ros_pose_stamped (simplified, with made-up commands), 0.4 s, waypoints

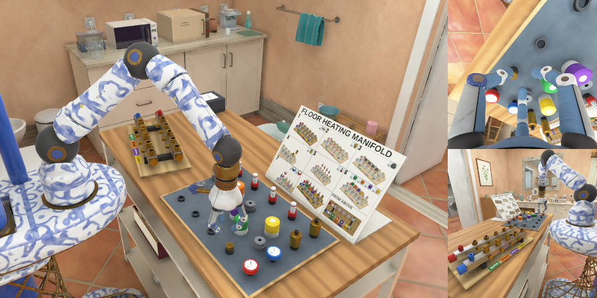R 395 -340 88, 0 2 -100, 97 25 0, 37, tips 0 -26 146, 23 13 146, -23 13 147. Base. Camera -25 -960 801, 47 71 -52, 84 -55 1
pose: {position: {x: 0.3950, y: -0.3396, z: 0.0885}, orientation: {x: -0.611, y: -0.792, z: -0.008, w: 0.007}}
gripper: {position: 0.0369}
thumb: {thumb_x: 0.0000, thumb_y: -0.0262, thumb_z: 0.1464}
index: {index_x: 0.0230, index_y: 0.0133, index_z: 0.1463}
middle: {middle_x: -0.0231, middle_y: 0.0133, middle_z: 0.1465}
base: {forward: 0.0000, left: 0.0000, turn_left: 0.000}

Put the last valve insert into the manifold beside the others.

pose: {position: {x: 0.3935, y: -0.3721, z: 0.0705}, orientation: {x: -0.624, y: -0.781, z: -0.006, w: -0.001}}
gripper: {position: 0.0372}
thumb: {thumb_x: 0.0000, thumb_y: -0.0257, thumb_z: 0.1463}
index: {index_x: 0.0231, index_y: 0.0134, index_z: 0.1462}
middle: {middle_x: -0.0232, middle_y: 0.0134, middle_z: 0.1463}
base: {forward: 0.0002, left: 0.0003, turn_left: 0.000}
